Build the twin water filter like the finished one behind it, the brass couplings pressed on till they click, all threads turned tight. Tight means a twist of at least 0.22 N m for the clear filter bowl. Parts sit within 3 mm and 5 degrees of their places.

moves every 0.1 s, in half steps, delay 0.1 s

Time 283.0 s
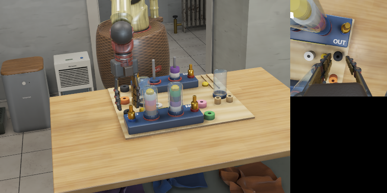C526 R476678605500600500409500460052e482544691

R504532499
R504518501
hold
hold
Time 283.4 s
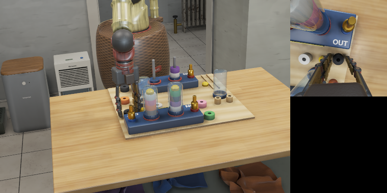C526 R476683605500600500409500460052e482548688

hold
hold
R504502499500500502484
hold
hold
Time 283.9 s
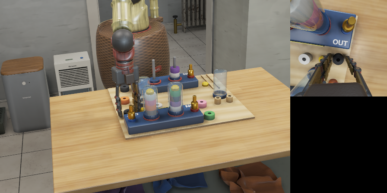C526 R476683605500600500409500460052e482548688

hold
hold
hold
hold
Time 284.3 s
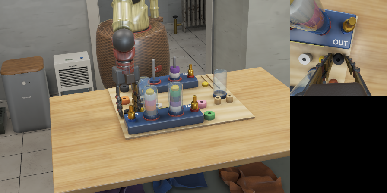C526 R476683605500600500409500460044e482547689

hold
hold
R504502501502500500497
hold
R502502500500500500500
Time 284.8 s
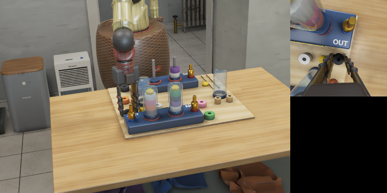C526 R476683605500600500409500460038e482548688

hold
hold
hold
R504502499
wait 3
R509466506
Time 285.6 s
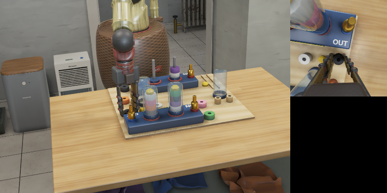C526 R476683605500600500409500460038e482548688

R517428514
R526400521500502500500
R530402530
R532406528502502500500
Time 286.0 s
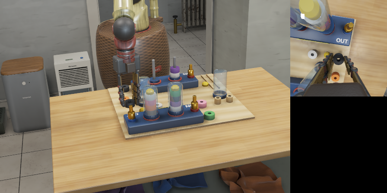C526 R478671607500600500408500460038e483539695

R536418531502502500500
R543438537
R550460547502502500500
R564478561502502500500
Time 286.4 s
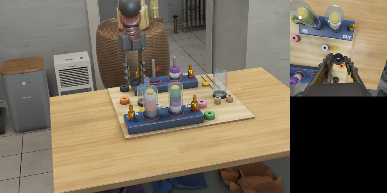C526 R485653614500600499408500461038e487527705

R573486571
R578490576500502500500
R580490579500504500500
R580490579
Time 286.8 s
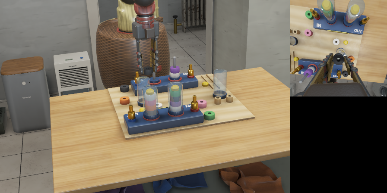C526 R498649629500600499407499462038e492519717

R578490576
R577490574502502499500
R575494574
R568496566
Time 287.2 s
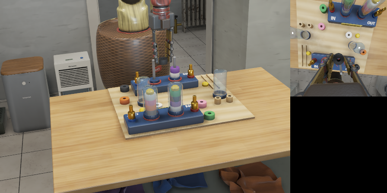C526 R513646646499600499407499464038e497513729

R557500553502502500500
R541504535
R527508523502502499500
R516506510
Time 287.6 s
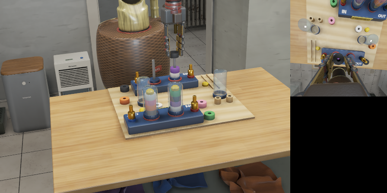C526 R524645658499600499406499465038e500511736

hold
hold
hold
hold
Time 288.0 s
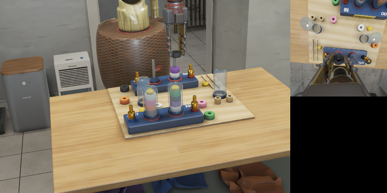C526 R526645659500600500406500466038e500511736

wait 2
R502506519
R498510534
R499514537
R500516525
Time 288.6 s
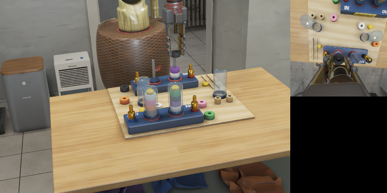C526 R525646663500600500406500466038e500510738

R503518511
R504516501
R504514499
R504512499
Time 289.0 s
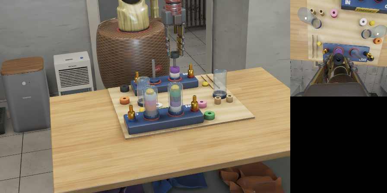C526 R525649666500600500406500466038e500510739

R504510501
hold
hold
hold
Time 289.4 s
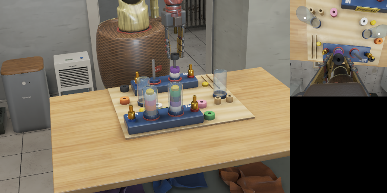C526 R525650666500600500406500466038e500511738

R504520499
R504536499
R502548500
R502544499
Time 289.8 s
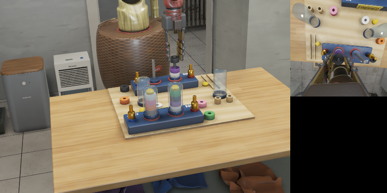C526 R525655666500600500406500466038e501512736

R502536500
R504524499
hold
R504508501
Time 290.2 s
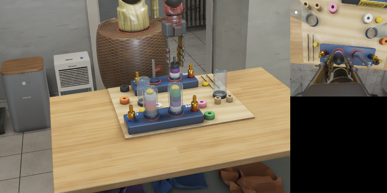C526 R524660666500600500406500466038e502515733

hold
hold
R504508501500500500508
hold
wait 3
